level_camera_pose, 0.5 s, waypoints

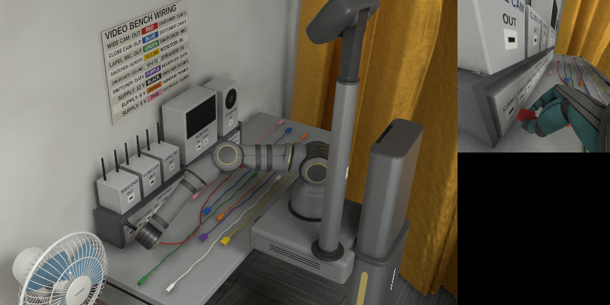R -278 1131 1357, -55 76 36, 54 0 84, 8, tips 13 25 104, 13 53 105, 5 38 52. Base. Camera 1174, 0 52 85, 100 0 0
R430783589445576536554500584008t500500500i500500500m500500500 B500500500

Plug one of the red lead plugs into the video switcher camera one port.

R428783590444573539556499583000t502511497i502489497
